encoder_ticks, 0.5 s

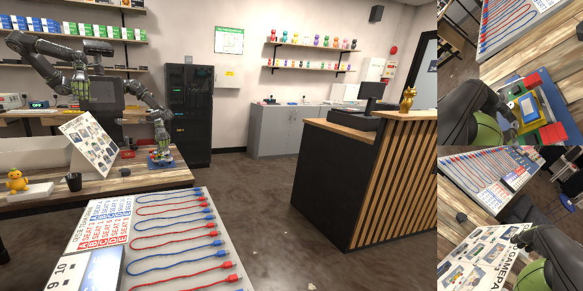R joints 142 24 -114 116 96 -69 87, 424 -44 1106, 0 0 -100, 100 0 0, 96, tips 15 -12 123, 21 106 124, 4 106 125, -13 107 122, -28 104 102. L joints 33 41 -30 94 31 -72 32, 563 311 804, 0 0 -100, -99 -11 0, 0, tips 9 -38 123, 16 -58 125, 6 -44 64, -10 -41 57, -22 -42 51. Torso joints 379. Base. Camera 1747 138 1244, -86 40 -32, 41 91 4
3667,2324,754,3363,3136,1267,3042,96,15,-12,123,21,106,124,4,106,125,-13,107,122,-28,104,102,2429,2517,1709,3112,2405,1225,2413,0,9,-38,123,16,-58,125,6,-44,64,-10,-41,57,-22,-42,51,379,0,0,2048

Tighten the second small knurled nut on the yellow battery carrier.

3667,2323,754,3363,3136,1267,3042,96,15,-12,123,21,106,124,4,106,125,-13,107,122,-28,104,102,2430,2488,1709,3124,2327,1162,2520,0,9,-35,122,16,-60,125,6,-44,64,-9,-42,57,-21,-42,51,379,0,0,2048
